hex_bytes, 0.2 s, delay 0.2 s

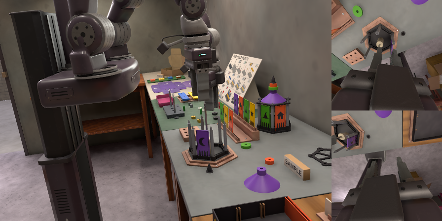R 74 179 759, 0 100 0, 15 0 -99, 52. L 130 271 956, 0 100 -1, -53 0 -85, 26. Base. Camera 475, -3 27 96, 99 11 0

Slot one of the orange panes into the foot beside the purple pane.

7FA8007FE8008008007247B963B82C8007F19B5B81800800800
